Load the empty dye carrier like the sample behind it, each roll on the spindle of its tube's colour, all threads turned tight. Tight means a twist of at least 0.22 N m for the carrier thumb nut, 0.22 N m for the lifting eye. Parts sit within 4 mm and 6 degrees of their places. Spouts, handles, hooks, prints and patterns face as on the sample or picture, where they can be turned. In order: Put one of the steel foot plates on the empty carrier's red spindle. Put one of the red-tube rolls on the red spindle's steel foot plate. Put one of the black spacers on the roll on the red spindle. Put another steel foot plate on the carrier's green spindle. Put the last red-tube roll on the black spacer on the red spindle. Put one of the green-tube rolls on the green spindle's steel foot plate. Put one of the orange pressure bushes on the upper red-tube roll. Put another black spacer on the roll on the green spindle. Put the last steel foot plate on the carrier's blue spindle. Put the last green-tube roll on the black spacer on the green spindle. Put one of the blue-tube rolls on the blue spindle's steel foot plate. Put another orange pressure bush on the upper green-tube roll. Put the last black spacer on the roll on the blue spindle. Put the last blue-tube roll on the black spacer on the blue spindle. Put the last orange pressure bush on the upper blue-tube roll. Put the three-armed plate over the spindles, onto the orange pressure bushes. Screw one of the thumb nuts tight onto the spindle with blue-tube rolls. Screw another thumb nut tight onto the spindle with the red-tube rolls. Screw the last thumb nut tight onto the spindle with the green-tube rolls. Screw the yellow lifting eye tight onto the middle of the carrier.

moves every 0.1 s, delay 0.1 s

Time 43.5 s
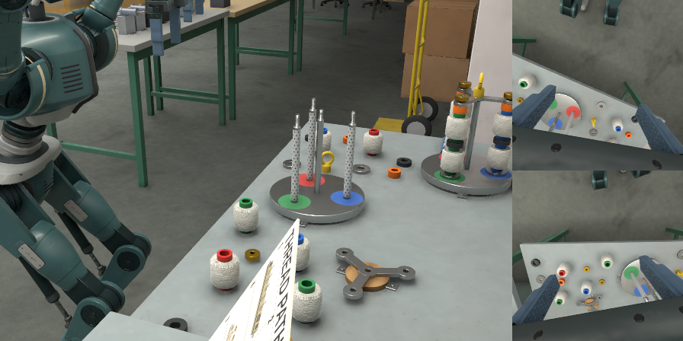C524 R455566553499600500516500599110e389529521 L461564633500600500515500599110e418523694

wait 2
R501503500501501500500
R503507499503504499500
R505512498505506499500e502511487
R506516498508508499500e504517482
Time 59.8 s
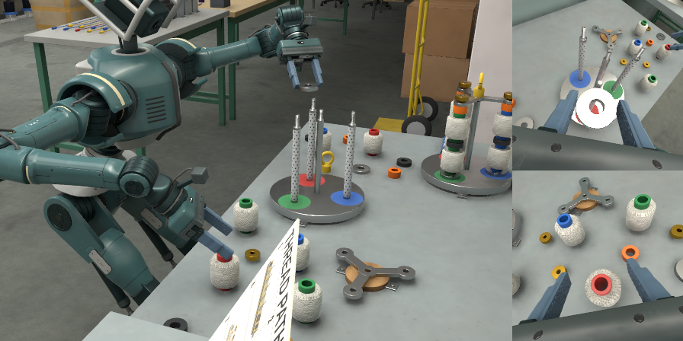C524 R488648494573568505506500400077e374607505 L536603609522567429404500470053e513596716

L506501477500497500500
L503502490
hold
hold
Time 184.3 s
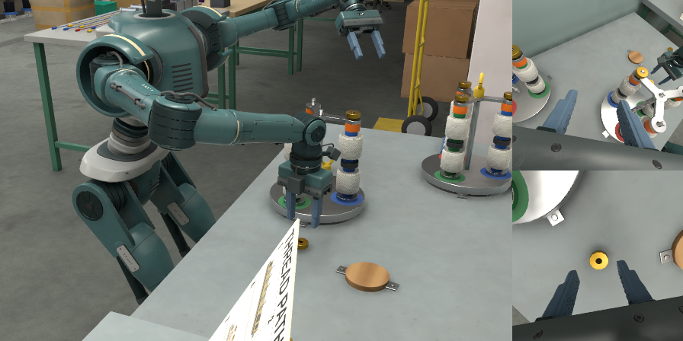C524 R526659531499600501586501448052e464585492 L574586620524567430406500467055e521575717

hold
hold
hold
hold
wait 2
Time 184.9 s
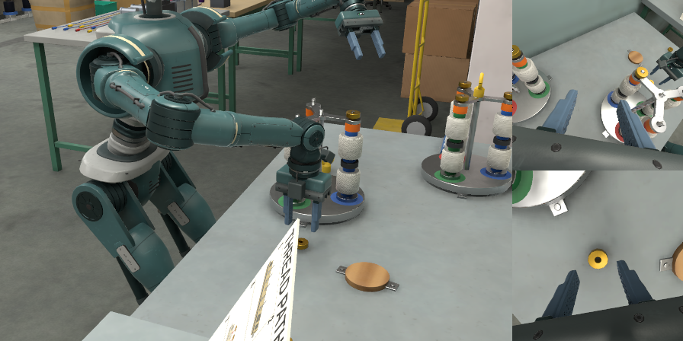C524 R526660531499600501588501453052e464585492 L574586621524567430406500467055e521576717

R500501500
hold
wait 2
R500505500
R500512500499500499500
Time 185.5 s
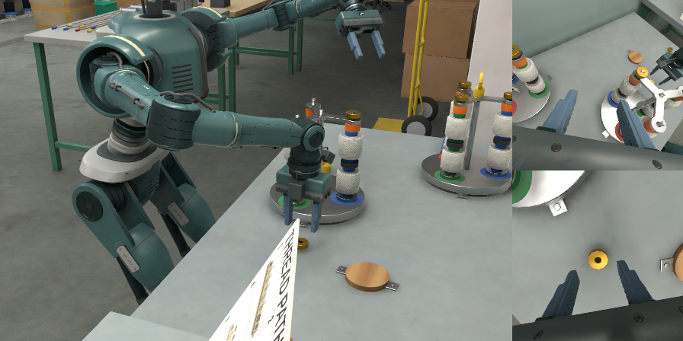C524 R526660531499600501588501452052e464585492 L574586621524567430406500467055e521576717

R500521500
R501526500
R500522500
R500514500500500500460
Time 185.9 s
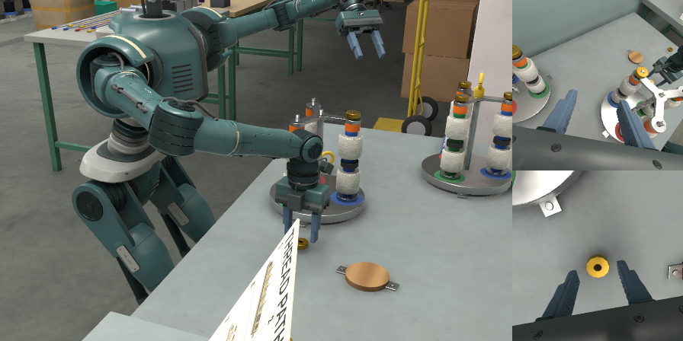C524 R526670531499600500588500452052e465590493 L574586621524567430406500467055e521576717

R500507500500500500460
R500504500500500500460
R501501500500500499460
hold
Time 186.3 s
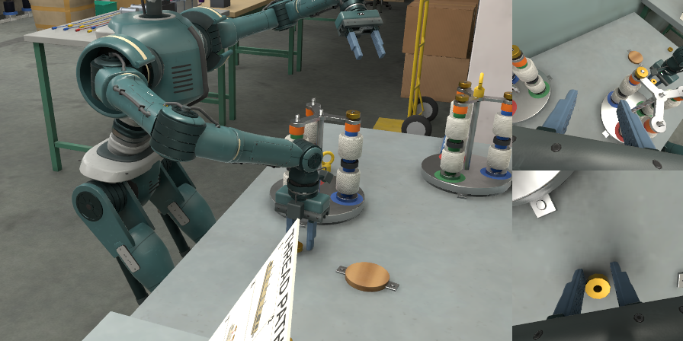C524 R526673531499600500588500452026e466591494 L574586621524567430406500467055e521576717

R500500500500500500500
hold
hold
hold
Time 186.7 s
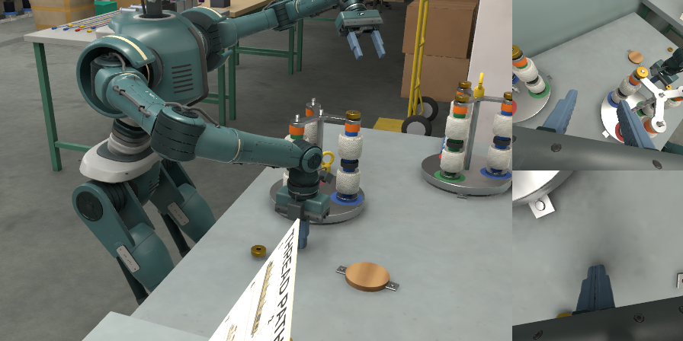C524 R526673531500600500588500452000e466591494 L574586621524567430406500467055e521576717

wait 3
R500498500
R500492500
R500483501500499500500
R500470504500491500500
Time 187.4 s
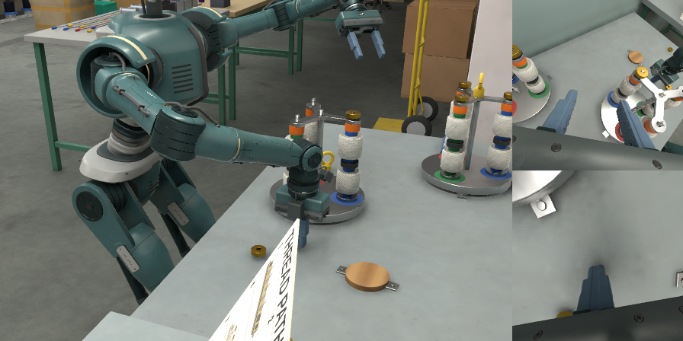C524 R526670531500600500588500453000e465589493 L574586620524567430406500467055e521576717

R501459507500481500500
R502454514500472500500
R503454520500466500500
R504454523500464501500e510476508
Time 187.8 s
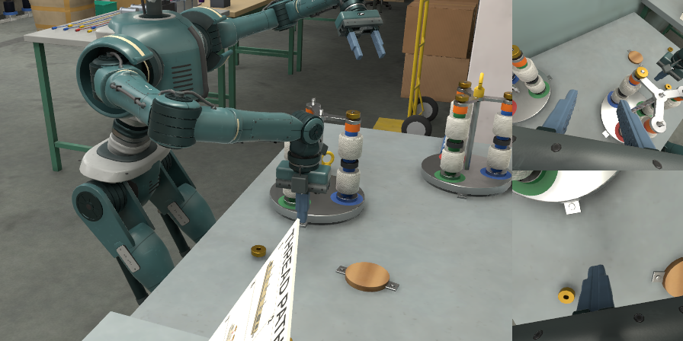C524 R526653535500600500599500483000e466581493 L574586620524567430406500467055e521576717

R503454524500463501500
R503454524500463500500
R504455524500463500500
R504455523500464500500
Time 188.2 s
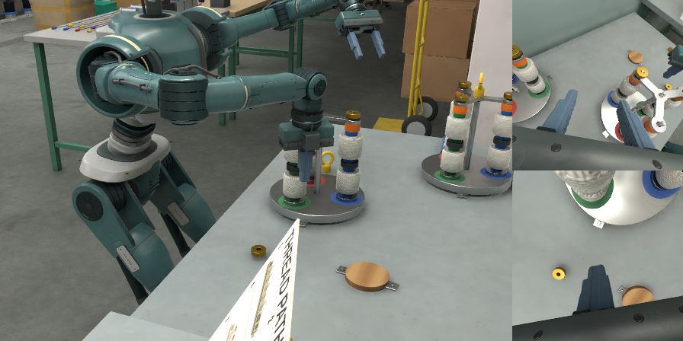C524 R528632546500600500593500538000e471571498 L574586620524567430406500467055e521575717

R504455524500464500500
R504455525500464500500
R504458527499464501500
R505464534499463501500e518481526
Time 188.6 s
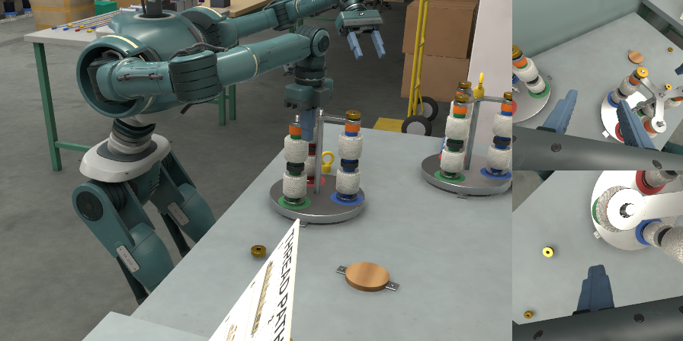C524 R530612556500600500560500580000e477564506 L574586620524567430406500467055e521575717

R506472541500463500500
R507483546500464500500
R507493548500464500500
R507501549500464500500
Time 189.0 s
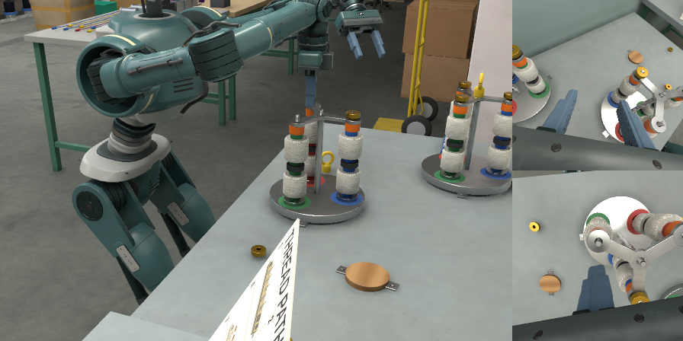C524 R533602575499600499508501600000e486559520 L574586621524567430406500467055e521575717

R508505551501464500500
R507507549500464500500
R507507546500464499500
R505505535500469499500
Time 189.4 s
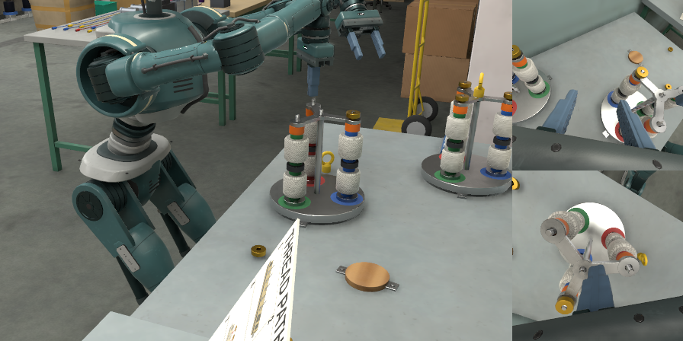C524 R536604597499600499455500589000e495562537 L574586621524567430406500467055e521575717

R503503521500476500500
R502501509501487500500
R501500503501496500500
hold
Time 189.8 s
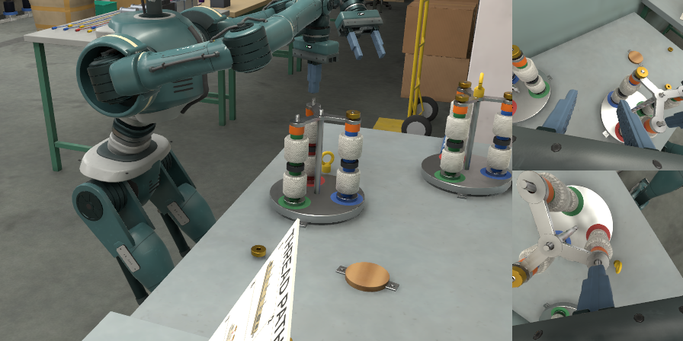C524 R537605605500600500431500572000e496563543 L574586621524567430406500467055e521575717

hold
R497500493500503500540
R493499484500507500540
R488498471500510500540e491496471
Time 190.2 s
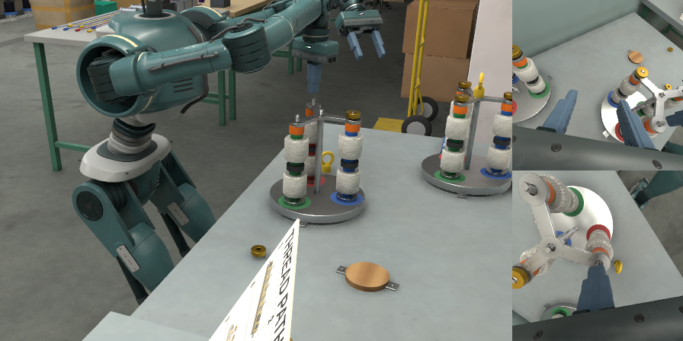C524 R536605602500600500434500575007e496563539 L574586621524567430406500467055e521575717

R484496461500511500540e485495460
R482496455500511500537
R481497453500512500500
R480501454500512501500
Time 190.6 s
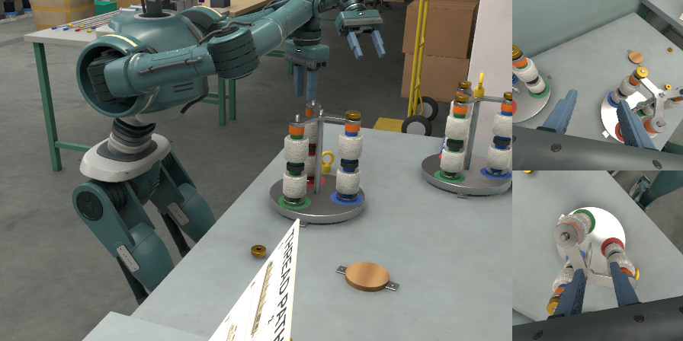C524 R528603583500600500448500585043e488562520 L574586620524567430406500467055e521575717

R480505454500511501500
R481512455500511500500
R482518456500512500500
R484525459500512501500e471512469
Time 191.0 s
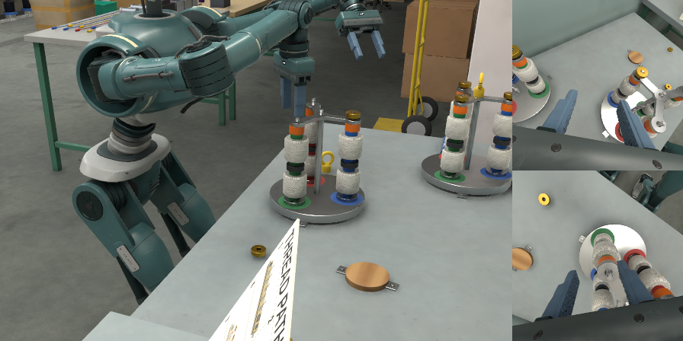C524 R519608563500600501464500593053e475566503 L574586621524567430406500467055e521575717

R485529462499512501500
R485532465499511500500
R485533465500511500500
R485534465500512501500
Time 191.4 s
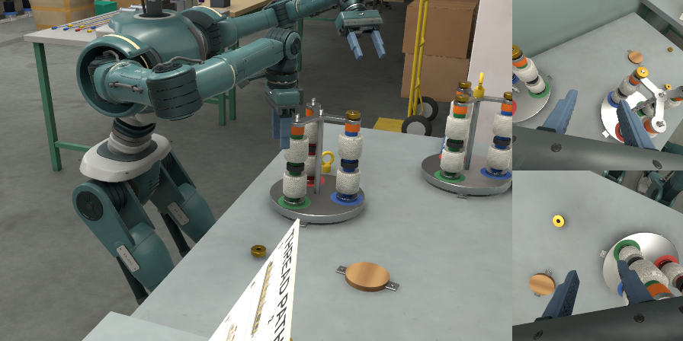C524 R513622547500600500481500598053e462573492 L574586621524567430406500467055e521575717

R486534465500512500500
R486534465500511500500
R486533465500511500500
R486535467500512500500
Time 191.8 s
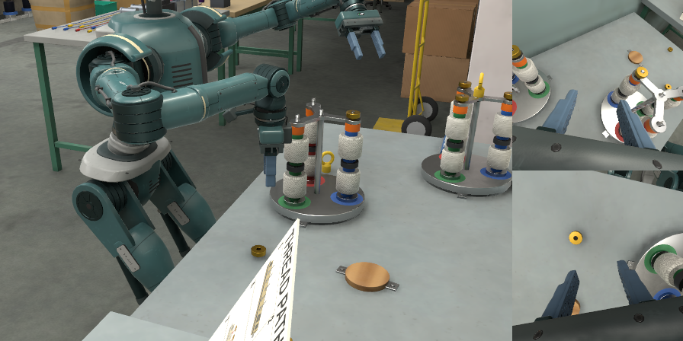C524 R506637532500600501499499600053e447581484 L574586620524567430406500467055e521575717

R487537470500512500500
R490540477499511500500
R494541484499511500500e490510498
R497532492500510500500
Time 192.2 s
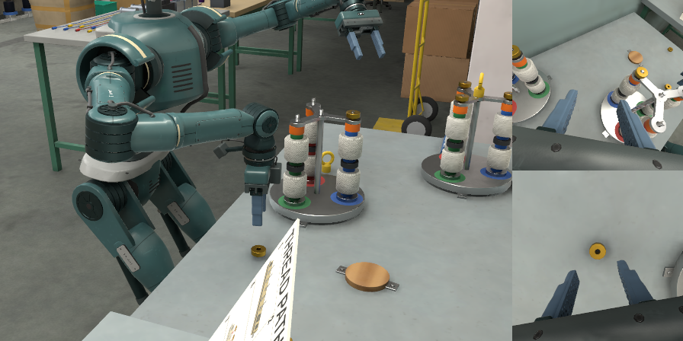C524 R502654521500600500516500599053e439587482 L574586620524567430406500467055e521575717

R499521497500508500500
R500510500
R501503501500501500500
hold
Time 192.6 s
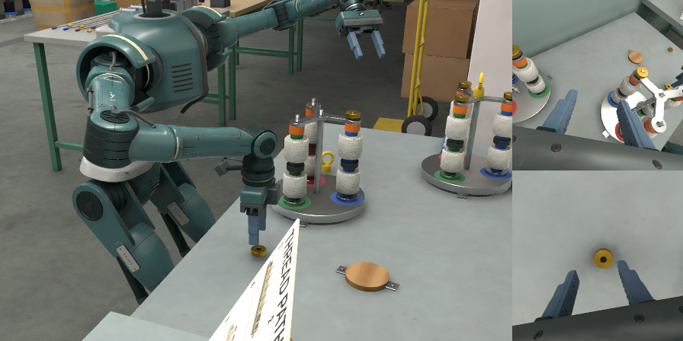C524 R501660521499600500523500597053e439589482 L574586621524567430406500467055e521575717

R500499500
hold
hold
R501505504
R502511507
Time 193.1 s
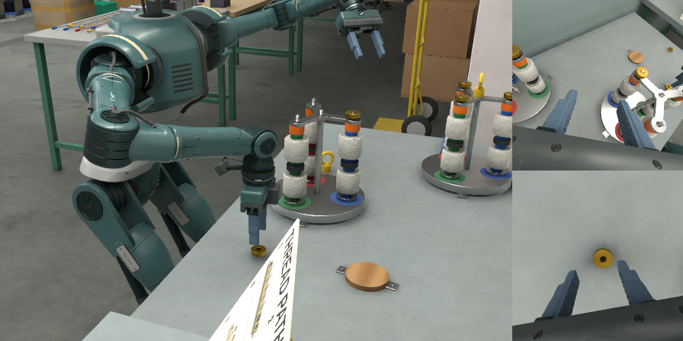C524 R502660521500600500523500597053e439589482 L574586621524567430406500467055e521575717

R501520505
R500526502
R500523501
R500515500
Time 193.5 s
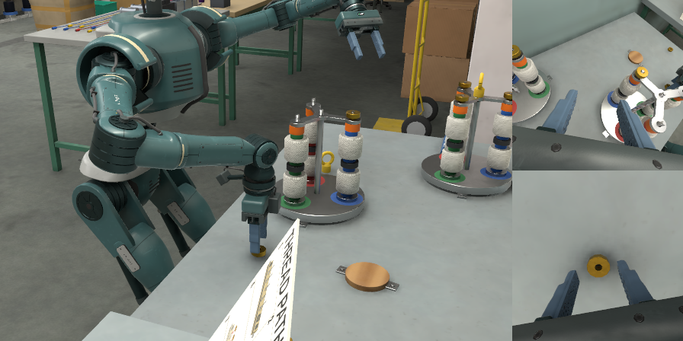C524 R502669523499600500523500597053e442593483 L574586620524567430406500467055e521575717

R500507500
R500502500
hold
R500500500500500500460
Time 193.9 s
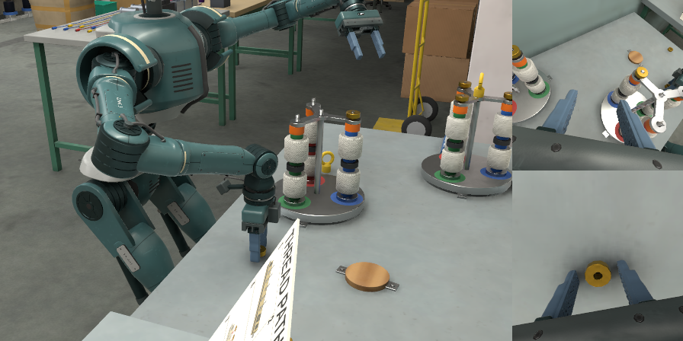C524 R502672523500600500523500597053e442594484 L574586621524567430406500467055e521575717

R500500500500500500460
R500501500500500500460
R500501500500500500460
R500500500500500500467
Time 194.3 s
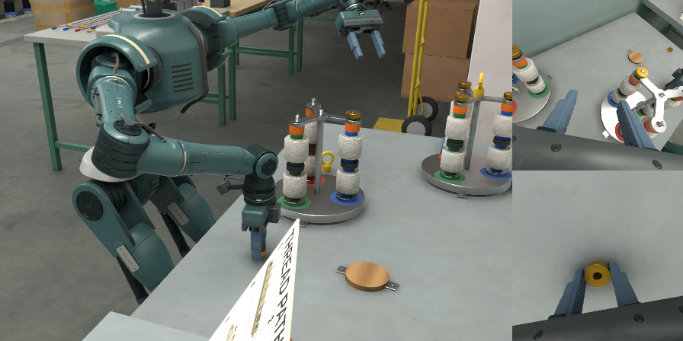C524 R502672523500600500523500597033e442594484 L574586621524567430406500467055e521575717

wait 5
R500499500
R500492500
R500481501
R502467505500497500500
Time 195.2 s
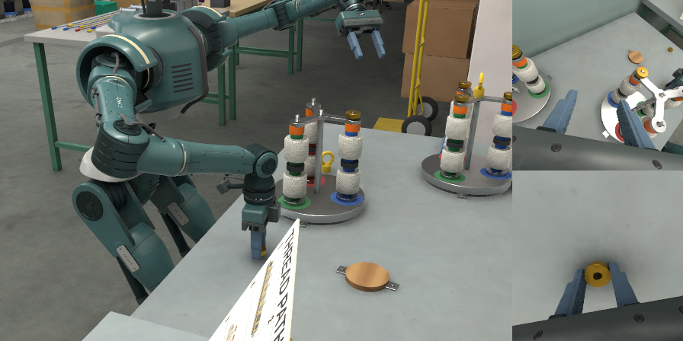C524 R502670523500600500523500597032e441592483 L574586620524567430406500467055e521575717

R505456511500493500500
R509453520500490500500e515483503
R512455527500488500500e525481507
R513456530500487500500
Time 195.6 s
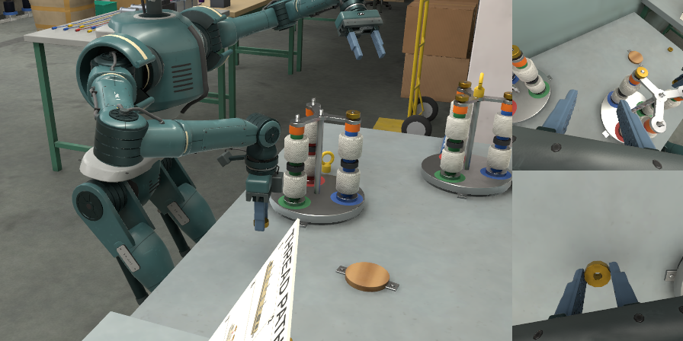C524 R505651529500600500512500599032e447585484 L574586620524567430406500467055e521575717

R513456531500487500500
R513456531500487500500
R512457530500487501500
R513457530500487500500
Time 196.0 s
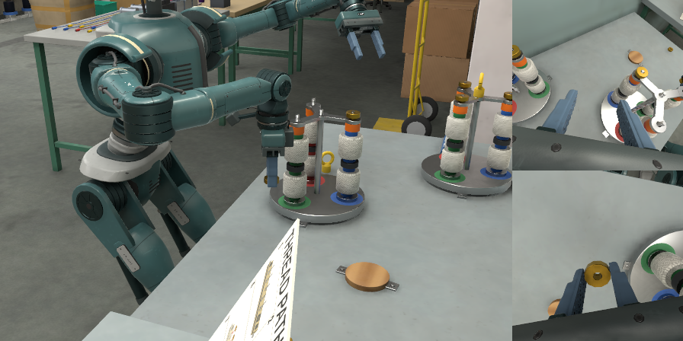C524 R511632543500600500492500600032e459577490 L574586620524567430406500467055e521575717

R513456530500488500500
R513457531500488500500
R514458533500487500500e526475525
R515464536500487500500e527477529
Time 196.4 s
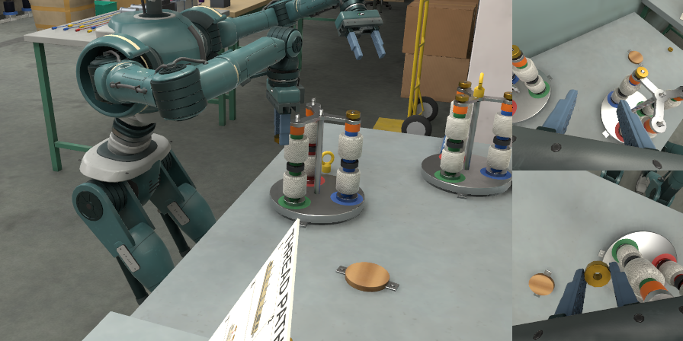C524 R516613556499600500473500596032e472568500 L574586620524567430406500467055e521575717

R517470540500487500500e528481533
R519481545501487500500
R521490549500488500500
R522499550500488499500
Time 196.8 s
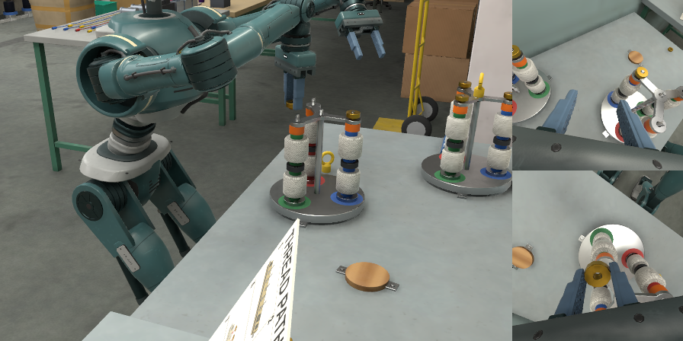C524 R524602575499600500455499589032e485561516 L574586620524567430406500467055e521575717

R521504550500487499500
R520507549501487499500
R520507546501488499500
R515506534500490499500
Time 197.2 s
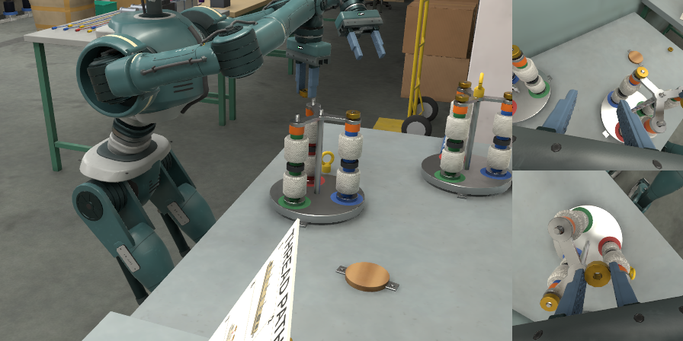C524 R532603594499600500440500580032e493562531 L574586620524567430406500467055e521575717

R510504522500492500500
R505502510501495500500
hold
hold
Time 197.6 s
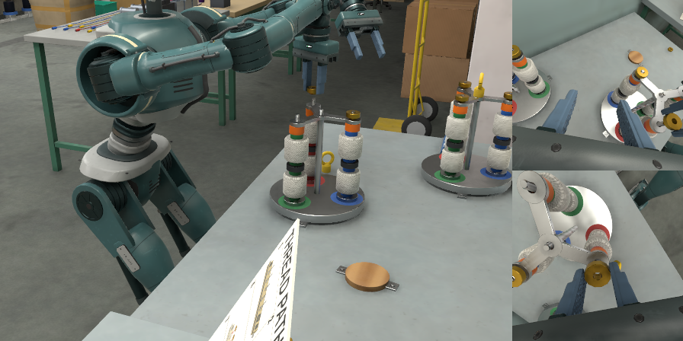C524 R537605605499600500431499572032e496563542 L574586621524567430406500467055e521575717

hold
hold
L497501508
L492502517
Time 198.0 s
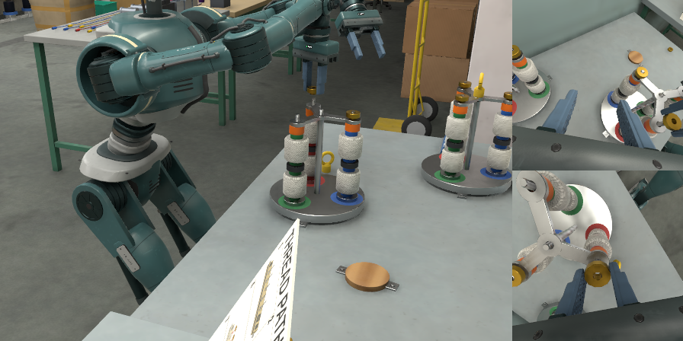C524 R537605605499600500431499572032e496563542 L574586621524567430406500467055e520576718

L486503530
L480505541
L478505547
L477506548
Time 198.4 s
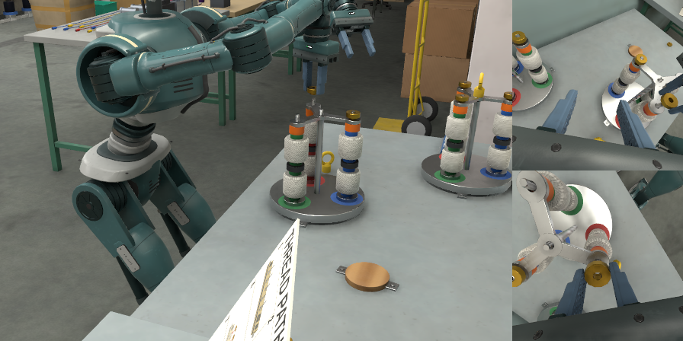C524 R537605605499600501431499572032e496563542 L568588636525567430406500467055e507579729

L478506547
L479505545
L484504534
L490503522
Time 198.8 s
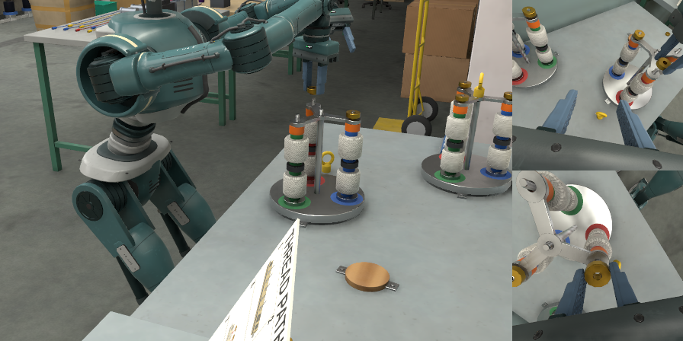C524 R537605605499600501431499572032e496563542 L558590656525567430406500467055e490582738

L496502510
hold
L500500500
hold
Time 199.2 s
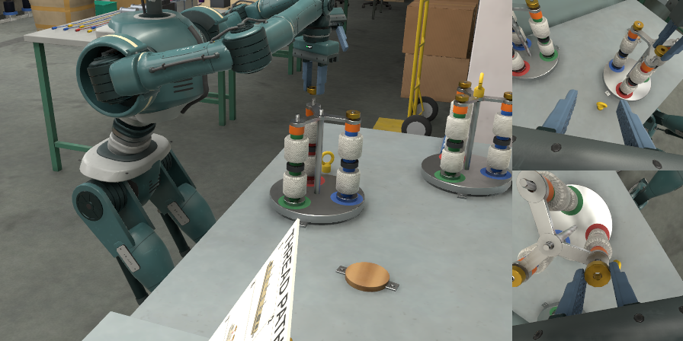C524 R537605605499600500431499572032e496563542 L557590659524567430406500467055e487582739

R500500500
R501504501
R501509501499500500500
R501511500
R500510500
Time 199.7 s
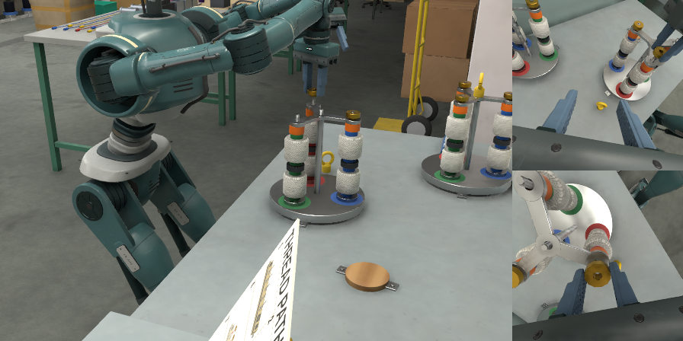C524 R537608605499600500431500572032e497564542 L557590659524567430406500467055e488582739

R500509500
R500507500
R500504500
R500503500500502499500
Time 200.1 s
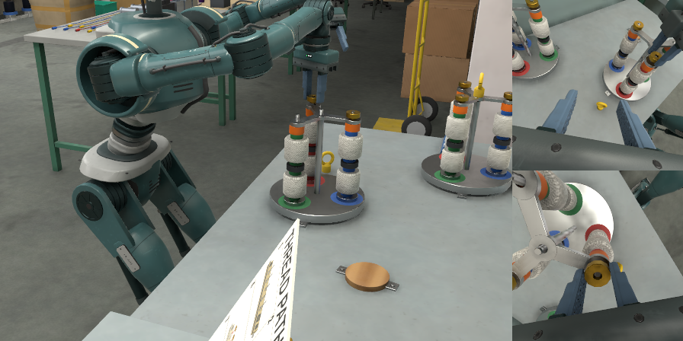C524 R537611605499600500431500572032e497566542 L557590659524567430406500467055e488582739

R500503500500513500500
R500503499500527500500
R500503499500540500500e498493499
R500503499500548500500
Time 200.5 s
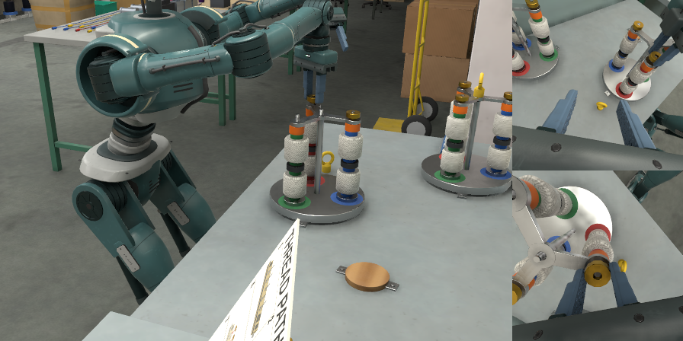C524 R537611605500600500453500588032e497564542 L557590659524567430406500467055e488582739

R500503499500551500500
R500503500500552500500
R500503500500553500500
R500503500500553500500
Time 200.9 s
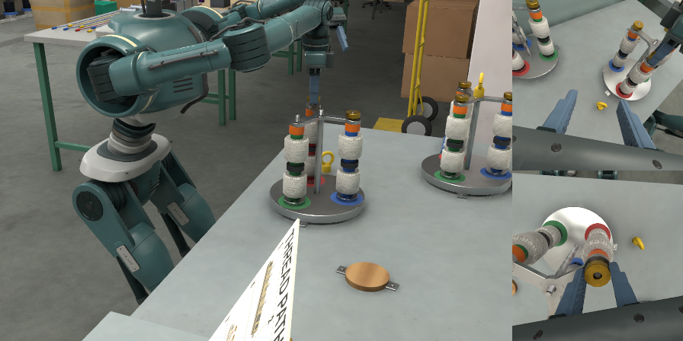C524 R537611605500600500527500596032e496561542 L556590659524567430406500467055e488582739

R500503500500552500500
R500503500501552500500
R500503500501553500500
R500503500500552500500
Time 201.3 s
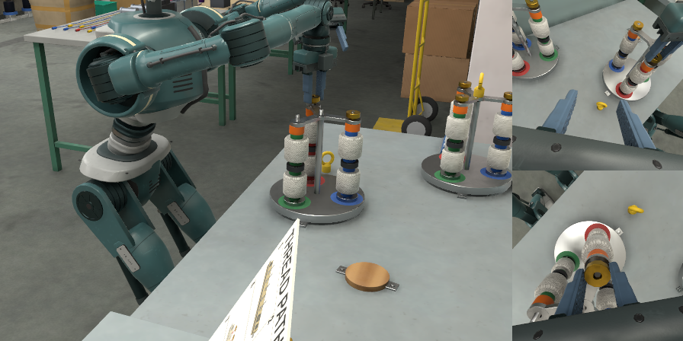C524 R537611605500600500587500549032e495559542 L557590659524567430406500467055e488582739

R500502500500551500500e497490502
R500502500500552500500
R500502501500552500500
R500502501500553500500
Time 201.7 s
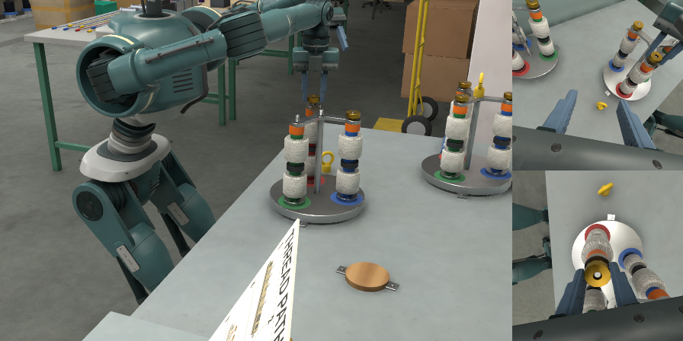C524 R537611605500600500597500474032e494555543 L556590659524567430406500467055e488582739

R500502501500552500500
R500502501500552500500
R500502501500552500500
R501502501500552500500
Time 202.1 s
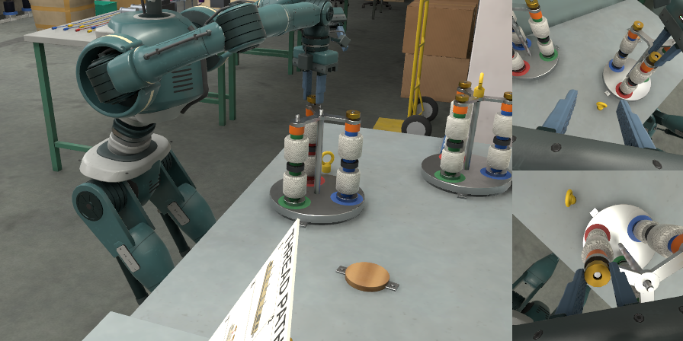C524 R537611605500600500551500414032e493552544 L556590659524567430406500467055e488582739

R501502501500552500500e495488505
R501502501500552499500
R500502500500552500500
R500501500500552500500
